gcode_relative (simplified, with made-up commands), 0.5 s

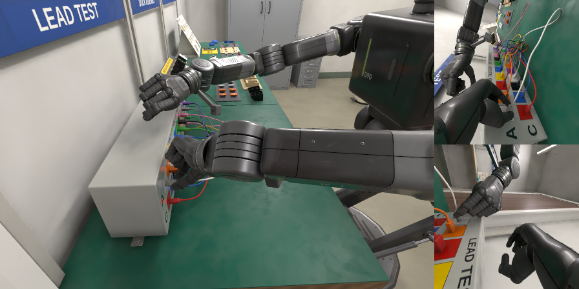R 721 182 203, 80 45 -40, -22 83 51, 6, tips 17 32 106, 18 62 108, 6 43 74, -10 40 66, -21 39 59. L 647 265 100, 61 -5 -79, -6 99 -11, 3, tips 13 -33 125, 17 -57 126, 7 -45 63, -10 -43 56, -22 -42 51. Base. Camera 572 622 431, -2 -83 -56, -100 4 -2

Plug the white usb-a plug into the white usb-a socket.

T1 G91 G1 X0.0 Y0.0 Z0.0 A0.0 B0.0 C0.0 S6.1
T2 G91 G1 X2.5 Y0.3 Z-0.3 A0.0 B0.0 C0.0 S0.0
